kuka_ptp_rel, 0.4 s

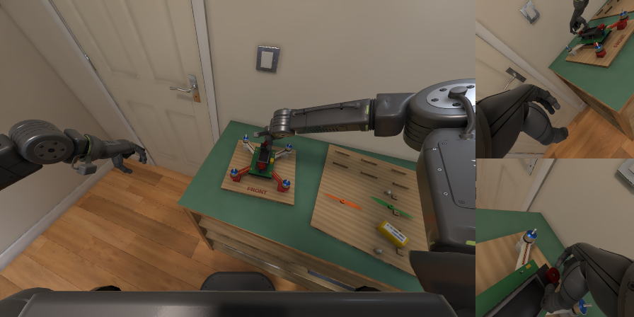R joints 104 30 -125 95 60 -49 81, 599 -120 94, -2 -1 -100, 100 3 -2, 20, tips 13 16 91, 15 61 92, 6 37 57, -8 34 51, -18 33 46. L joints 120 92 -120 126 85 -53 7, 429 316 173, 0 0 -100, -87 50 0, 32, tips 13 -17 104, 20 -62 105, 5 -62 105, -8 -34 55, -18 -32 50. Torso joints 756. Base. Head 0 50. Camera 131 1 561, 64 0 -77, 0 -100 0

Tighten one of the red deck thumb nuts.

R: PTP_REL {A1 -7.43, A2 4.63, A3 9.73, A4 -10.42, A5 39.70, A6 8.32, A7 -75.16}
R: GRIP(18.5)
R: SET_thumb({thumb_x -0.1, thumb_y 1.1, thumb_z 0.0})
R: SET_middle({middle_x 0.0, middle_y -0.2, middle_z 3.2})
R: SET_ring({ring_x -0.2, ring_y -0.8, ring_z 0.9})
R: SET_little({little_x -0.4, little_y -0.3, little_z 2.7})
L: PTP_REL {A1 0.02, A2 -0.06, A3 0.02, A4 0.01, A5 -0.01, A6 -0.04, A7 0.08}
